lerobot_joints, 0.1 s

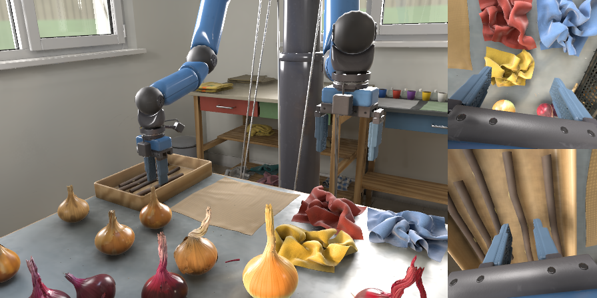R joints -13 24 59 0 -83 13, 561 -107 36, -1 0 -100, 1 100 0, 36. L joints 24 25 88 0 -113 -24, 530 420 203, 0 0 -100, 0 100 0, 94. Torso joints 735. Base. Camera 1262 676 452, -75 -58 -31, -60 80 -3
{"right_j1.pos": -12.7, "right_j2.pos": 24.4, "right_j3.pos": 58.8, "right_j4.pos": 0.1, "right_j5.pos": -83.5, "right_j6.pos": 13.2, "right_grip.pos": 38, "left_j1.pos": 24.4, "left_j2.pos": 25.1, "left_j3.pos": 87.8, "left_j4.pos": 0.0, "left_j5.pos": -112.9, "left_j6.pos": -24.4, "left_grip.pos": 100, "t1.pos": 735.4, "forward.pos": 0.0, "left.pos": 0.0, "turn_left.pos": 0.0}

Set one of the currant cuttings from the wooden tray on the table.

{"right_j1.pos": -12.7, "right_j2.pos": 25.2, "right_j3.pos": 54.5, "right_j4.pos": 0.1, "right_j5.pos": -80.0, "right_j6.pos": 13.2, "right_grip.pos": 38, "left_j1.pos": 24.4, "left_j2.pos": 25.1, "left_j3.pos": 87.8, "left_j4.pos": 0.0, "left_j5.pos": -112.9, "left_j6.pos": -24.4, "left_grip.pos": 100, "t1.pos": 735.4, "forward.pos": 0.0, "left.pos": 0.0, "turn_left.pos": 0.0}
